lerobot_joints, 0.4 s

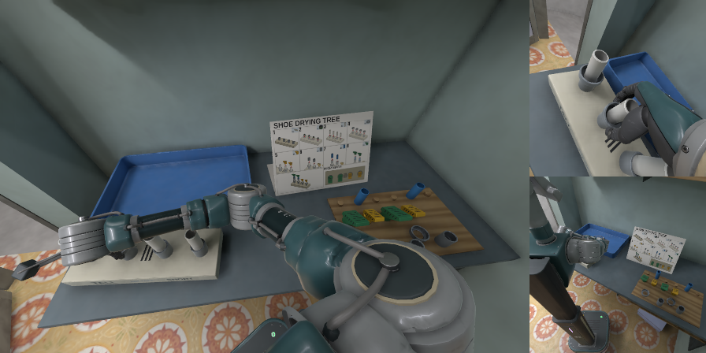R joints 57 5 -73 90 20 -89 75, 542 158 934, 1 7 -100, 100 0 1, 51, tips 15 13 124, 24 79 125, 6 80 126, -10 43 56, -22 42 51. Torso joints 756. Base. Head -37 48. Camera 117 -48 1476, 53 -40 -75, -60 -80 0
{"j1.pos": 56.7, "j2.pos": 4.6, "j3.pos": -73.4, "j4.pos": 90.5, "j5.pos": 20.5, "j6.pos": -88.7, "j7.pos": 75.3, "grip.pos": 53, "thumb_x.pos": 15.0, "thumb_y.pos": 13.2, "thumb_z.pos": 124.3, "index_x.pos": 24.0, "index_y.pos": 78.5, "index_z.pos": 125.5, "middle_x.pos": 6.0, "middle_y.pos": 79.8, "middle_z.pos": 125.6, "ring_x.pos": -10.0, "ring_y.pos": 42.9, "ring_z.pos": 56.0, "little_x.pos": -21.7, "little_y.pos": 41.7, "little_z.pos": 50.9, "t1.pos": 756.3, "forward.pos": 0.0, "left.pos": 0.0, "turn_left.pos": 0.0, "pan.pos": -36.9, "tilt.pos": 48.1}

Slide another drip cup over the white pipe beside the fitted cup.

{"j1.pos": 56.2, "j2.pos": 4.7, "j3.pos": -73.6, "j4.pos": 90.0, "j5.pos": 20.0, "j6.pos": -88.0, "j7.pos": 75.4, "grip.pos": 51, "thumb_x.pos": 15.1, "thumb_y.pos": 13.2, "thumb_z.pos": 124.3, "index_x.pos": 24.0, "index_y.pos": 79.1, "index_z.pos": 125.9, "middle_x.pos": 6.0, "middle_y.pos": 79.9, "middle_z.pos": 125.6, "ring_x.pos": -10.1, "ring_y.pos": 43.2, "ring_z.pos": 55.8, "little_x.pos": -21.0, "little_y.pos": 40.9, "little_z.pos": 51.5, "t1.pos": 756.2, "forward.pos": 0.0, "left.pos": 0.0, "turn_left.pos": 0.0, "pan.pos": -36.9, "tilt.pos": 48.1}
